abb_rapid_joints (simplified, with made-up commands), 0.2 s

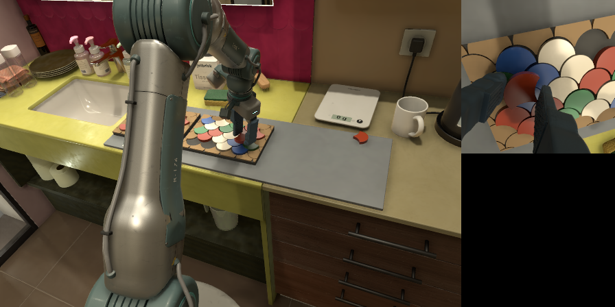R joints -7 34 97 13 42 26, 620 116 883, 9 17 -98, 45 87 19, 38. Torso joints 109. Base. Camera -76 -242 1500, 65 37 -67, 40 -91 -12
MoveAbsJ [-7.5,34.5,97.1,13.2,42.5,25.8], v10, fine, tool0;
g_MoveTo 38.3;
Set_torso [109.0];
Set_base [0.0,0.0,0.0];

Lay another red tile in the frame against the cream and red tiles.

MoveAbsJ [-14.7,32.7,100.5,8.0,36.5,58.3], v300, fine, tool0;
g_MoveTo 32.1;
Set_base [0.1,0.0,0.0];
